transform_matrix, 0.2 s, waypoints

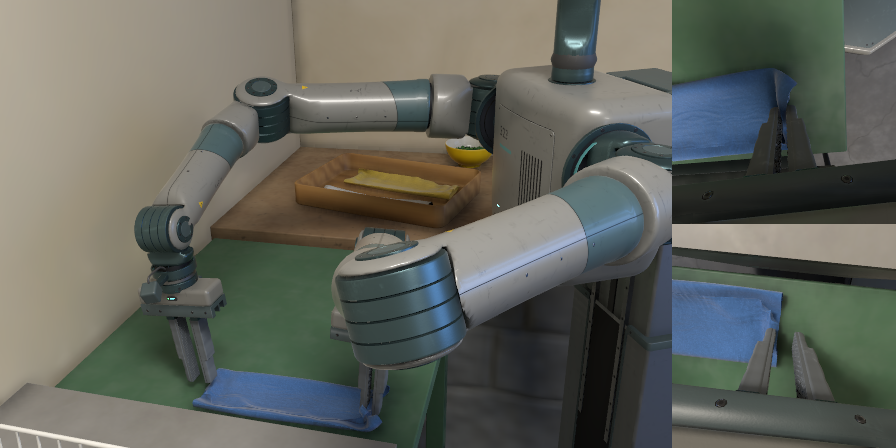R 663 -30 31, -10 5 -99, 85 -51 -11, 22. L 409 109 22, 8 -4 -100, -88 48 -9, 7. Base. Camera 614 947 694, -18 -90 -39, -98 21 -4
right matrix: 0.515 0.851 -0.098 0.663 0.857 -0.513 0.053 -0.030 -0.005 -0.111 -0.994 0.031; gripper: 0.022
left matrix: -0.477 -0.876 0.075 0.409 -0.879 0.475 -0.042 0.109 0.001 -0.086 -0.996 0.022; gripper: 0.007
base: 0.000 0.000 0.000

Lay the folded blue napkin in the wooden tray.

right matrix: 0.585 0.809 -0.061 0.660 0.811 -0.584 0.041 -0.028 -0.002 -0.074 -0.997 0.046
left matrix: -0.477 -0.876 0.076 0.409 -0.879 0.475 -0.042 0.109 0.000 -0.087 -0.996 0.022; gripper: 0.000
base: 0.000 0.000 0.001
